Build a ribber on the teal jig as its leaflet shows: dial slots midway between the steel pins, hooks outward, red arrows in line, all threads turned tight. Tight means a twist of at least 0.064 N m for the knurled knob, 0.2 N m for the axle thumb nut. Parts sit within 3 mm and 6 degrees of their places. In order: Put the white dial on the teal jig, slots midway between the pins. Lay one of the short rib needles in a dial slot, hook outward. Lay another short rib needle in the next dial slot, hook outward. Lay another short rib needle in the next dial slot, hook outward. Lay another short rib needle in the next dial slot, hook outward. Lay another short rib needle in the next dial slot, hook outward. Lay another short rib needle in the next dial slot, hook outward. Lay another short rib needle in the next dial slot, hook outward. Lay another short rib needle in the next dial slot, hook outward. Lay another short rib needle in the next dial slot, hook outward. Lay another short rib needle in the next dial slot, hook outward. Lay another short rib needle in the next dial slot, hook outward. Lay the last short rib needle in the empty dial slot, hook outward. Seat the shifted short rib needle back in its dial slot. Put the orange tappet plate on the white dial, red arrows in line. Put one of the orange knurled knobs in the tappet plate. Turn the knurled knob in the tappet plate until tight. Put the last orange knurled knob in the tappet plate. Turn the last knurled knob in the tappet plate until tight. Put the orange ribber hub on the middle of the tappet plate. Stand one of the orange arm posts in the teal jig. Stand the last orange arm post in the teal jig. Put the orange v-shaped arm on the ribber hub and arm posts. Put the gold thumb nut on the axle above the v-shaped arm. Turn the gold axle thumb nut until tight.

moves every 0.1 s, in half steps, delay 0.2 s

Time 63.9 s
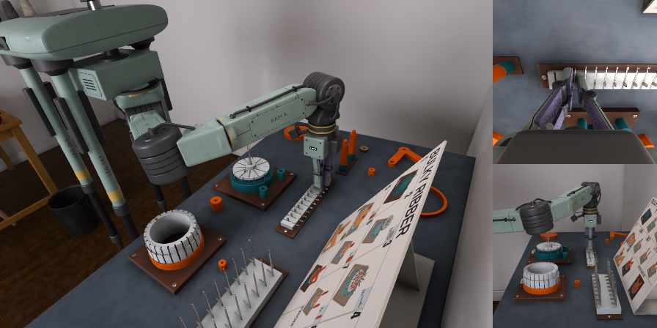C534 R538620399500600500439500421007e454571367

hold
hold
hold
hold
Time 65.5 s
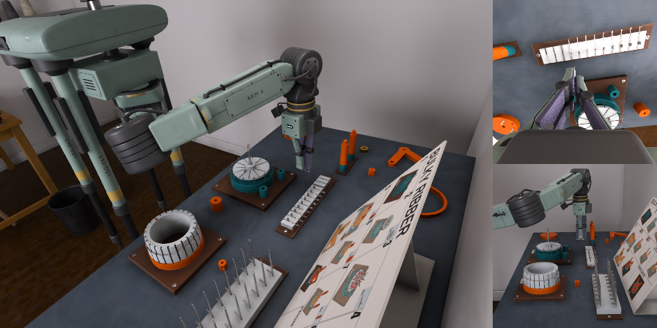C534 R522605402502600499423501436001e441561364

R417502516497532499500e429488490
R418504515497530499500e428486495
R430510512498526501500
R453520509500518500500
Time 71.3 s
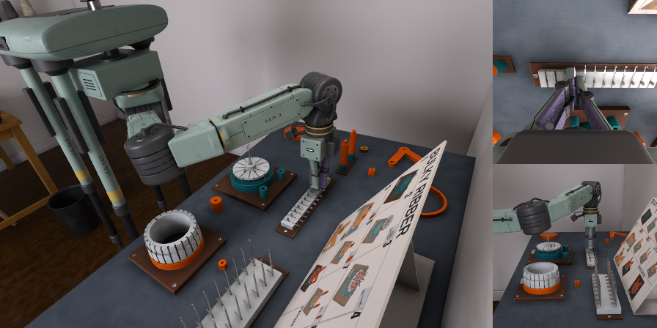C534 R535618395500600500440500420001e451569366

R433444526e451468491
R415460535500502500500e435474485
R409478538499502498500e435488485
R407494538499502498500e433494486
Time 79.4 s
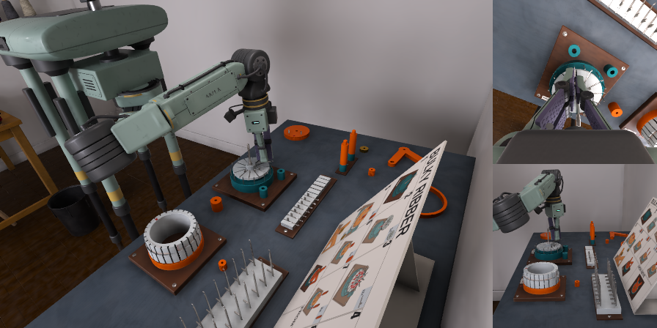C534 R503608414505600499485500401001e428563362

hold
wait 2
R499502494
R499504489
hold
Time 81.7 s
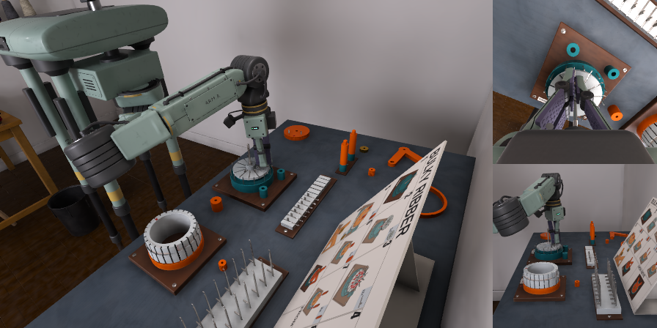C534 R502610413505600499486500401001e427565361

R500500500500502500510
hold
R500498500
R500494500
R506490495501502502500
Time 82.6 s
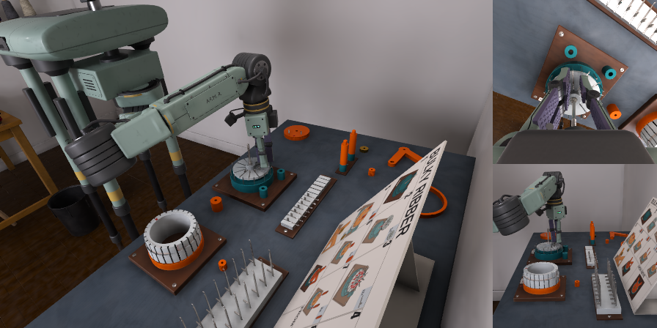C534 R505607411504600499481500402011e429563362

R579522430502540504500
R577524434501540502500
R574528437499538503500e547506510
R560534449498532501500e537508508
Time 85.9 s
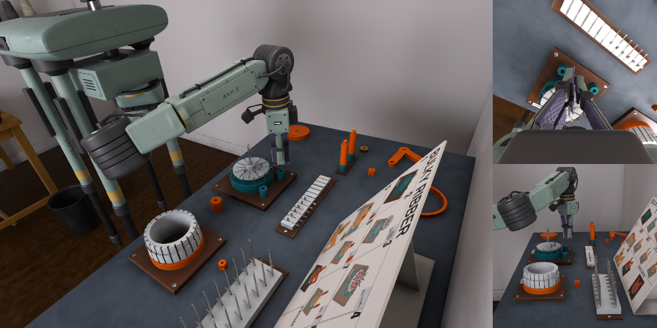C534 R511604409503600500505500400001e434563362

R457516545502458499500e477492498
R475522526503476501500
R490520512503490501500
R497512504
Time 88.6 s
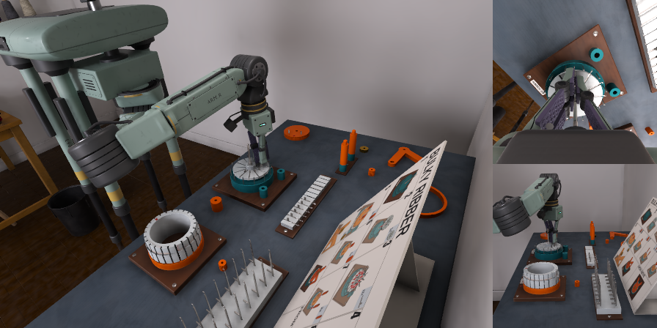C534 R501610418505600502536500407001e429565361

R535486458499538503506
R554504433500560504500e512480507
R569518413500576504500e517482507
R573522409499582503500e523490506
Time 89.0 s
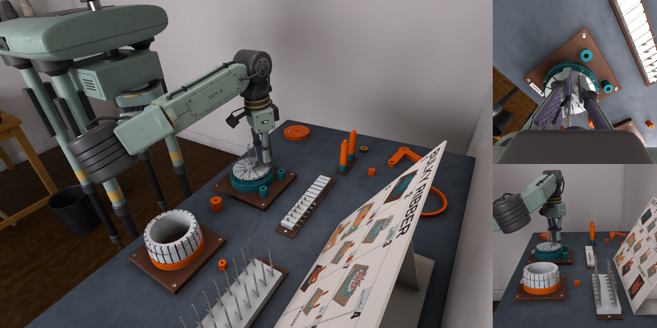C534 R507607412504600501518500402006e431561362

R572522411499580503500e530494507
R570524415499578503500e537498508
R555530431500564500500e532502507
R532542460500538500500
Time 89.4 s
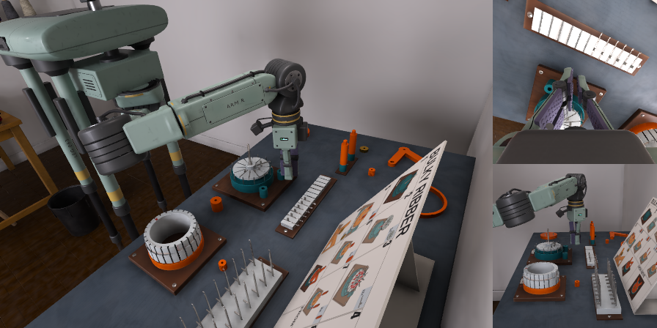C534 R522612393500600500461500408006e438560364

R514540482499516498500
R504526494
R502512499
R500506500
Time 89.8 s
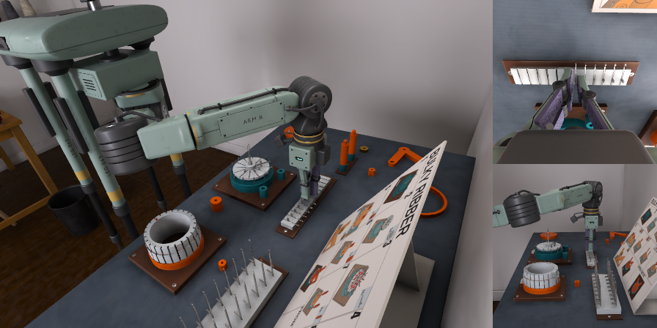C534 R528618385500600501439500420006e440562364

hold
R498502501
hold
R500500500
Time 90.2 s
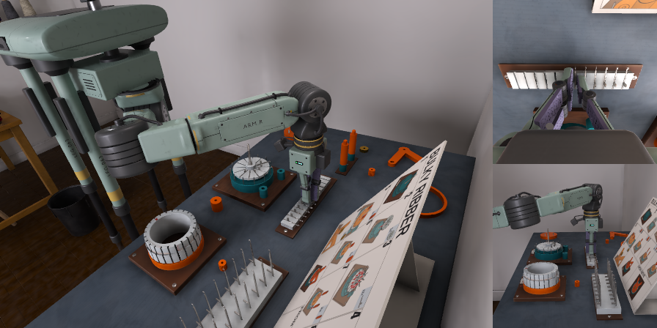C534 R528620385500600500439501420006e440563364

hold
R500500500500500500494
hold
hold
hold
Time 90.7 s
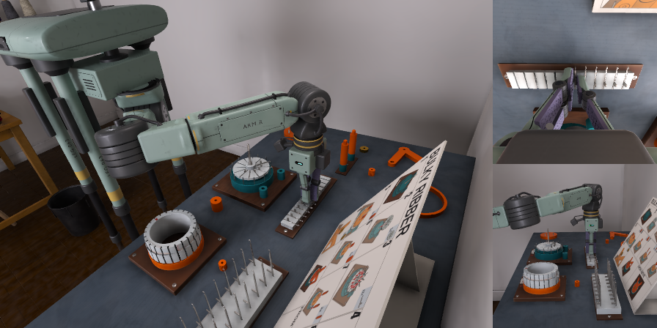C534 R528620385501600500440501420002e440563364

hold
hold
R500498500
R500496500
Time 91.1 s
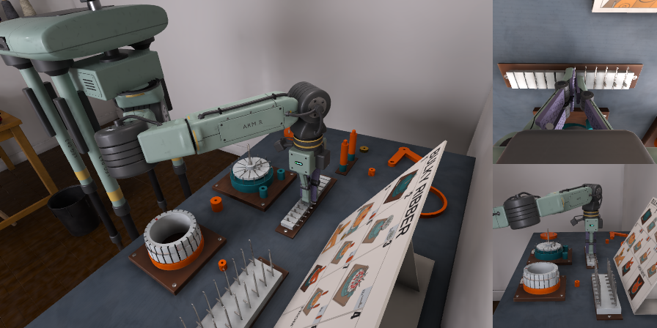C534 R528620385501600500439501420001e440563364

R500490500
R500486500
R497472504500496500500
R492454511500488500500
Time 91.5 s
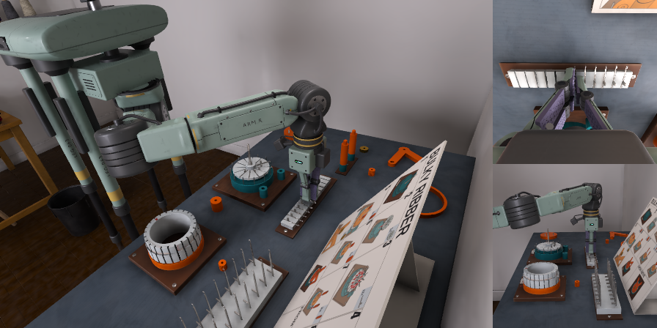C534 R528619385501600500440501420001e440563364

R476442529500466500500e489474505
R454444556499434503500e479478502
R442458577499412503500e479492497
R444476590501404502500e489504496
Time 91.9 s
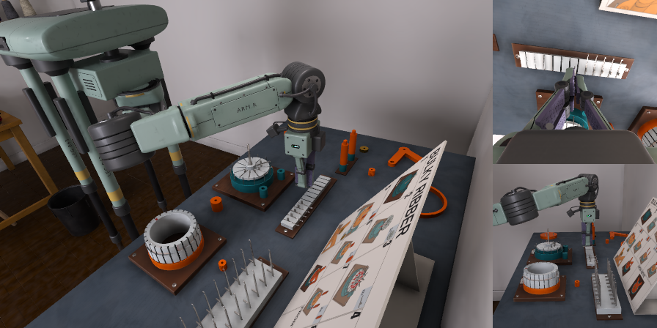C534 R523608392501600500462500407001e437558364

R448488599501400502500e503514496
R451496604501400502500e517518498
R445502592503404501500e511526495
R431506569505408497500e476512492
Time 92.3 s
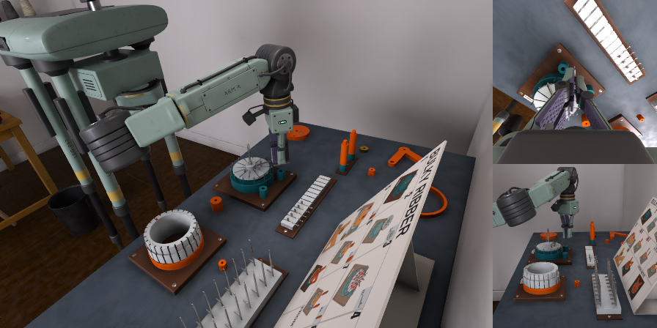C534 R513604409501600499523499403001e435559364

R433512541507426496500e456512488
R451520522507448496500e463524487
R476524510504474498500e479528488
R492518502503490501500e494514496
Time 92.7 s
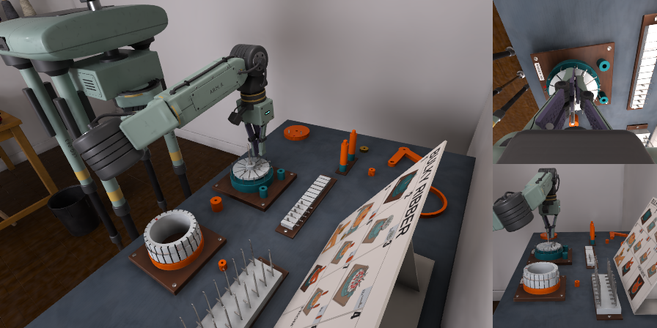C534 R499606422503600503576500435001e430564362

Re496504497
hold
hold
hold
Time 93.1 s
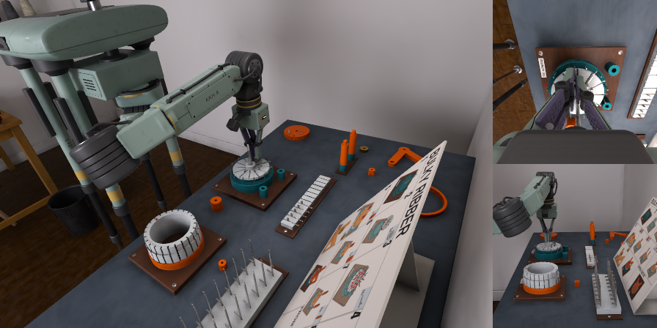C534 R498608422503600504579501438001e429565361

R504502498
R506504495
hold
R502502499
hold
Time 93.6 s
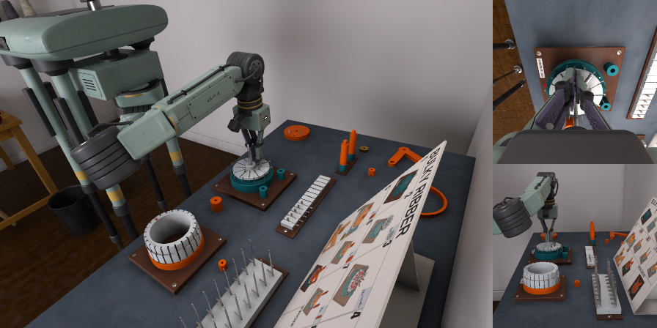C534 R498609421502600504579501438001e430566361

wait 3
R500500500499498498500
hold
R500500500500498500500
hold
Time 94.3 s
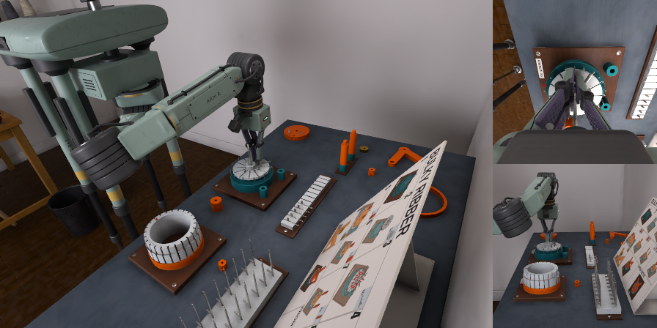C534 R498609422503600504579500439001e430566361

hold
hold
R500502500
hold
R500504500
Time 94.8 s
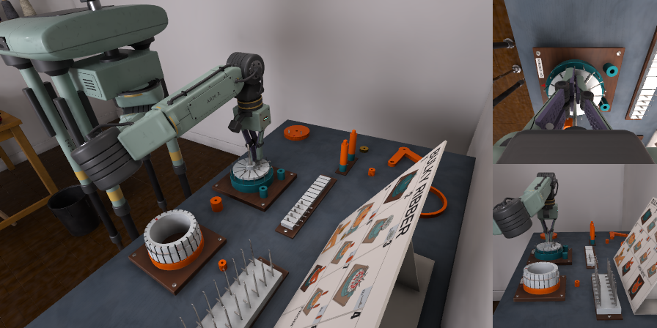C534 R499609422503600504579500439001e430566361

hold
R500502500
hold
hold
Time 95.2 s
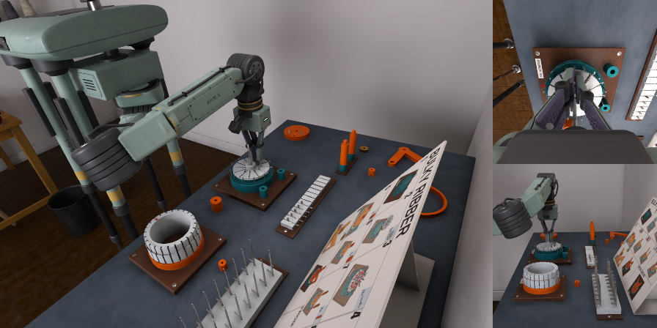C534 R499610422503600504579500439001e430567361

R500500500500500500510
hold
R500498500
R500494500
R506488499500506500500
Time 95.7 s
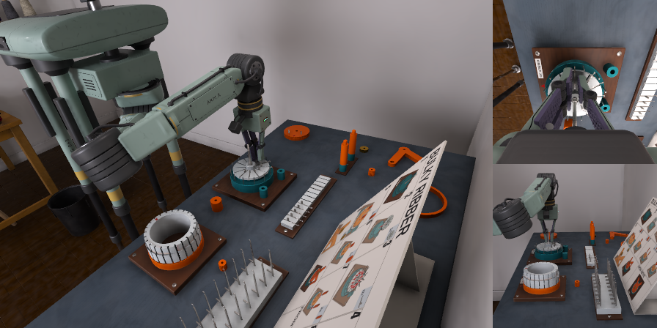C534 R499609421503600504579500439015e430566361

R523474498500520500492
R543476483500544500500
R562492459498572501500e515462513
R565508433499592503500e508466512
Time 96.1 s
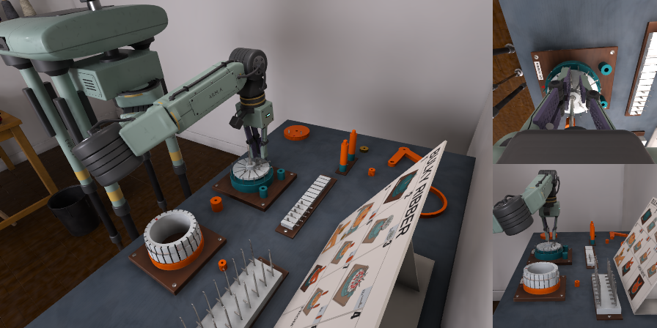C534 R502606421503600504573500432012e431564361

R559518411499602503500e499476507
R549522400499600503500e495484504
R547524395499600503500e500486504
R545524400499596503500e507490505
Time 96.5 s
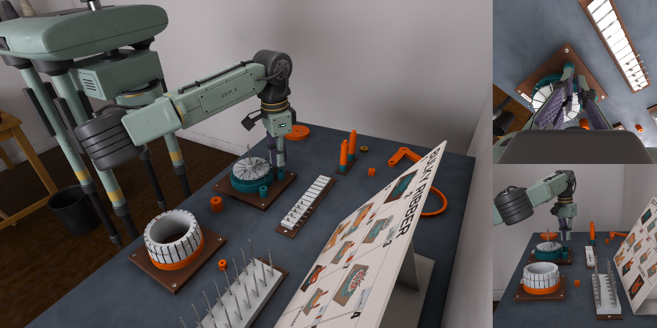C534 R516609403502600501506501400006e433557364

R545526400499594503500e513496505
R534532423498574501500
R520542455498544501500
R507540483499518498500
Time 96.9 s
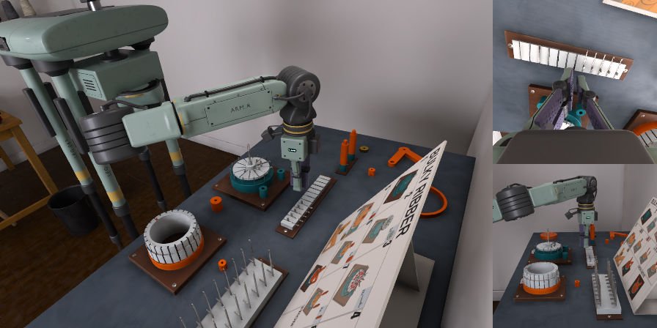C534 R524614384500600501446500416006e436557365

R502526495
R499510498
R500504500
R500504500
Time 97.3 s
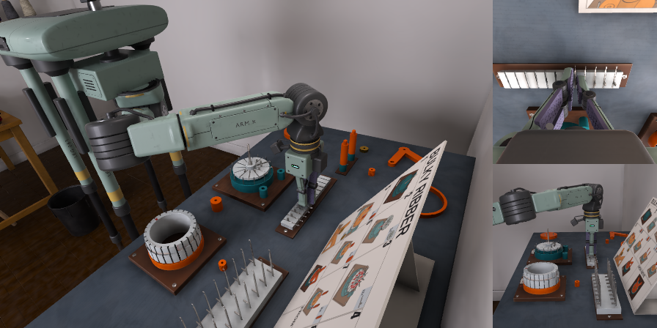C534 R525620382500600500439501421006e436560364

hold
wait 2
R500500500500500500494
hold
hold
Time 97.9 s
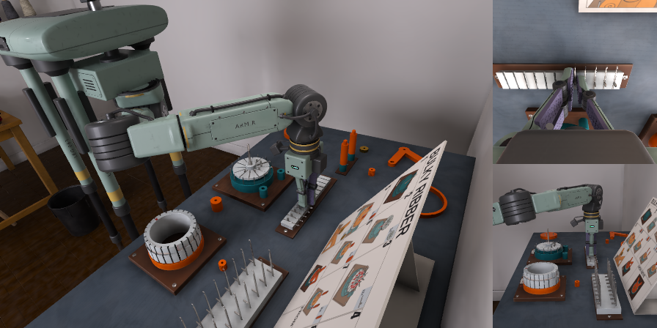C534 R525620382500600500439501421006e436560364

hold
hold
hold
hold
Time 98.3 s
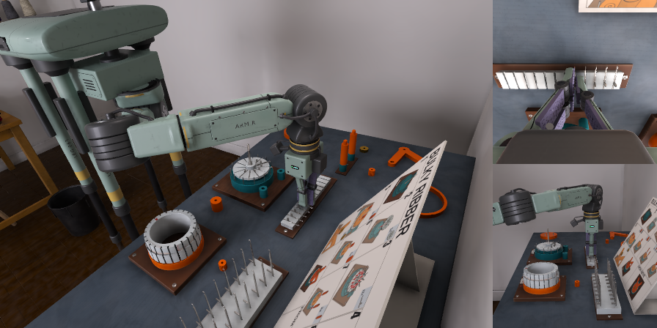C534 R525620382500600500439501421001e436560364

R500496500
R500490500
R500484500
R497472504500494500500
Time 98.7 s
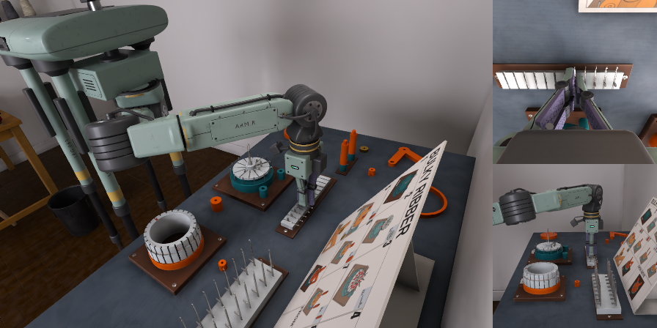C534 R525620382500600500439501421001e436559364

R492454511500486500500e495474507
R477444531498462501500e487472506
R456446557500428500500e476484501
R445462578501404502500e476500496
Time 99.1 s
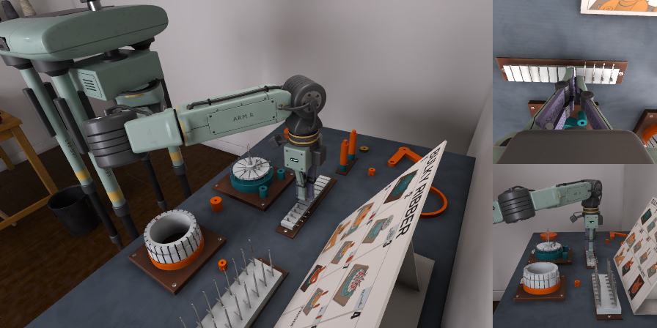C534 R525614383501600500443501418001e436557364

R447476588501396502500e487508495
R457486599501392502500e507514496
R463494607501390502500e525520497
R465500606501392502500e538526499
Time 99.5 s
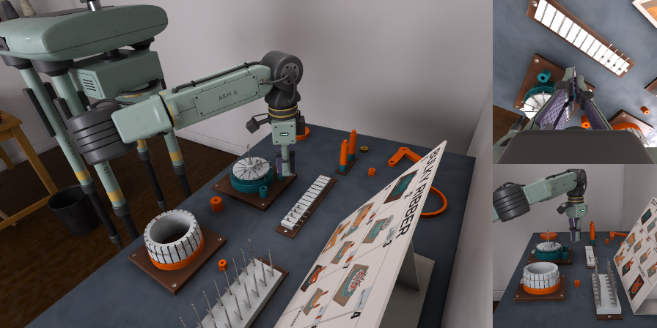C534 R514605400501600500511500401001e431556364

R460502602501394502500e540526500
R447502579503396501500e520532495
R429504541506398499500e470522488
R431512509509416500500e444530481
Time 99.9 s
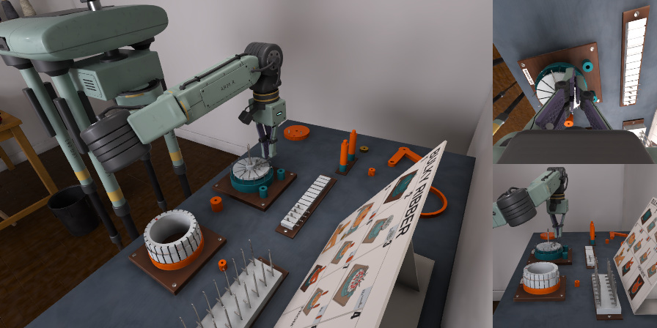C534 R505604421501600500578499437001e438561364

R451520495509446500500e451538482
R477522494505474502500
R491518495
R497508499500498500500
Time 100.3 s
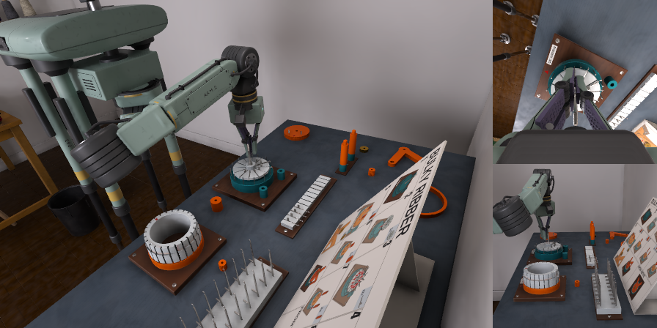C534 R494607424501600505599500483001e429568360

hold
hold
R506500499
R511502499
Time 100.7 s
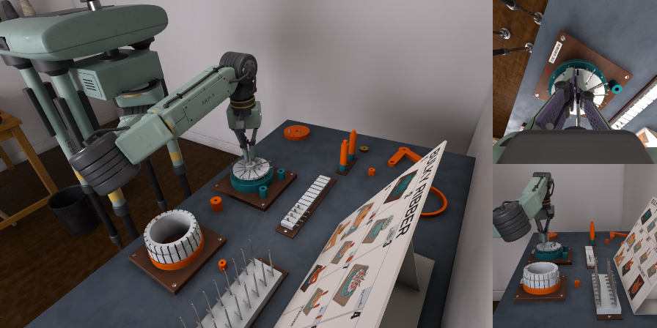C534 R493609423500600505599500486001e428568360

hold
hold
hold
hold
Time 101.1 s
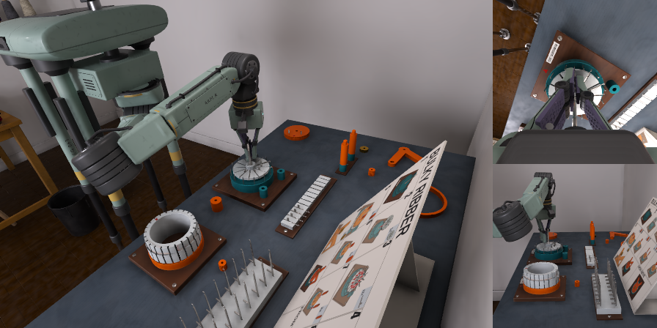C534 R494609423500600505599500486001e429569360

hold
R500500500500502500500
hold
R500500500500502500500
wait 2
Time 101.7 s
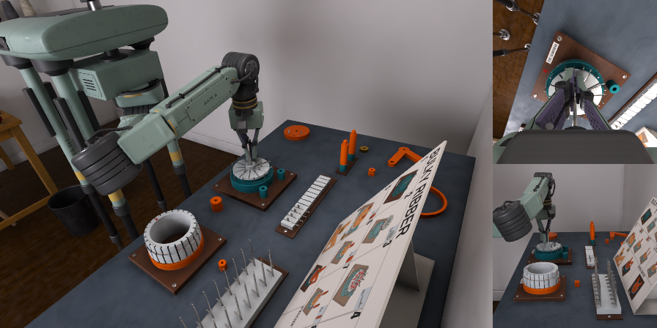C534 R494609423501600505599500485001e429568360

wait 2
R500502500
R500504500
R500504500
R500504500
hold
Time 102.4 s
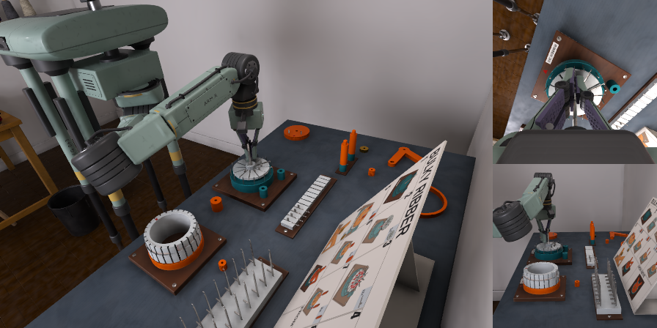C534 R494609423501600505599500484001e429569360

hold
hold
R500500500500500500510
hold
R500498500
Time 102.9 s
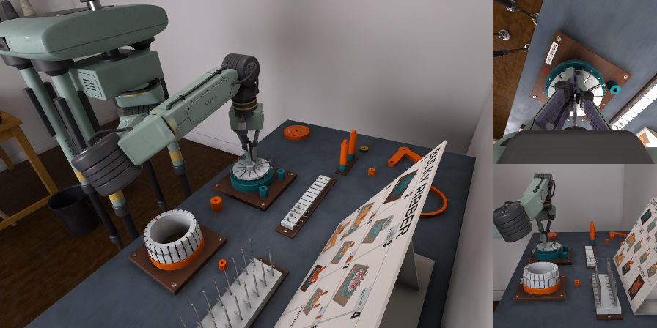C534 R494610423501600505599500484001e429569360

R500494500
R506488504500506500500
R520474508500520500492
R540472505500546500500
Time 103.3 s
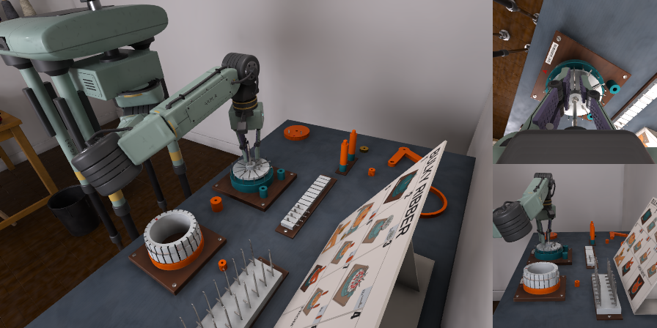C534 R494609423501600505599500484016e430568360

R564482489500578500500e525446519
R567496460500598500500e505448515
R552502424500606500500e478462509
R537508402498606501500e466474503
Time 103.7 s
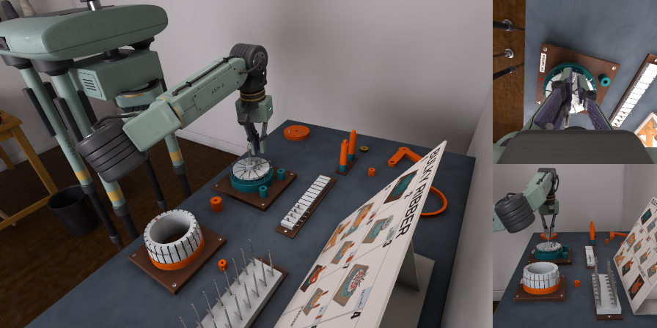C534 R504605422502600504584501445006e434558364

R536516396498606501500e473478504
R539524397496606502500
R542526395497606504500e506516495
R541526398499604503500
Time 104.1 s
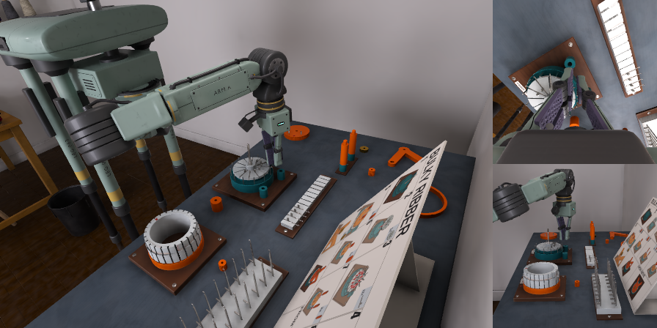C534 R513607403503600502522501402006e429554365

R538530404499600503500
R529536423499580503500
R518544455500548500500e510512497
R507542483500520500500
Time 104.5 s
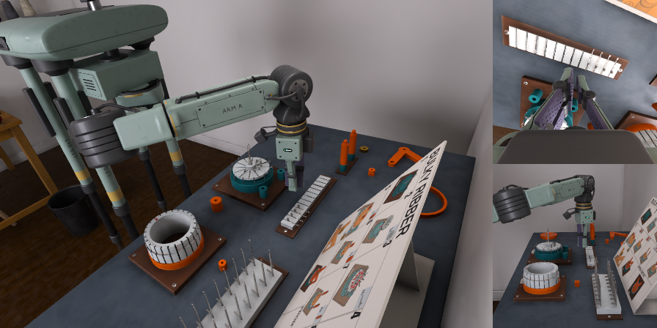C534 R521613382500600500451500413006e433558364

R500524496
R500510500
R500506500
R500504500
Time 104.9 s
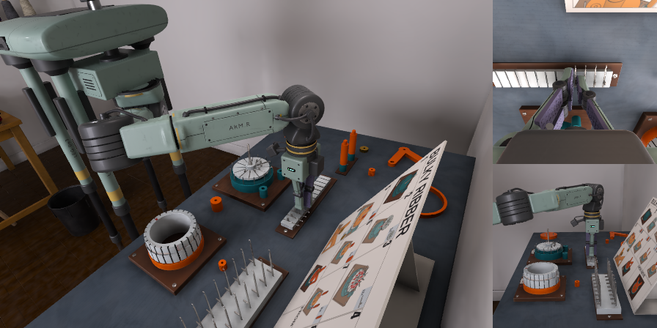C534 R523620378500600501439500421006e434560363

hold
hold
R500500500500500500494
hold
hold
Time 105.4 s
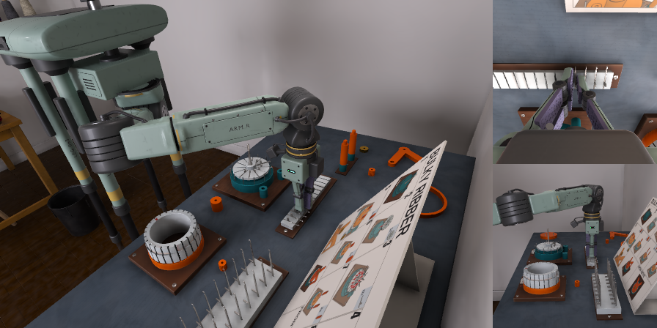C534 R523620378500600500439500420006e434560363

hold
hold
hold
R500498500
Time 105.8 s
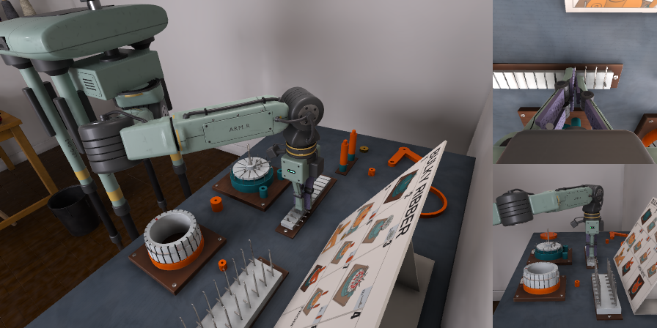C534 R523620378500600500439500420001e434560363

R500496500
R500490500
R500486500
R497472504500496500500
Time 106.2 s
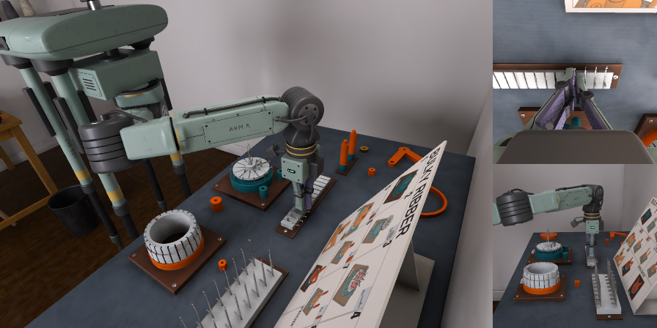C534 R523620378500600500439500420001e434560363

R495456507500490500500
R482448522500468500500e485476505
R463454547500436500500e474484502
R452464566500414500500e472496498
